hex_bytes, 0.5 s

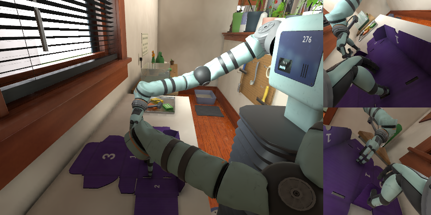R -93 378 577, -7 97 -25, -25 -26 -93, 18, tips 12 17 90, 14 60 90, 5 37 59. L -31 408 451, 6 100 3, 17 2 -99, 51, tips 12 -9 105, 17 -72 105, 3 -71 105. Base. Camera 424, 1 40 92, 100 -2 0

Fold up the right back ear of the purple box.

8598EA99575580C813DE880B8567F88127B78058008008007EA7FF80D8008008005087FD8117F88008008008147F27F98027FF7FD
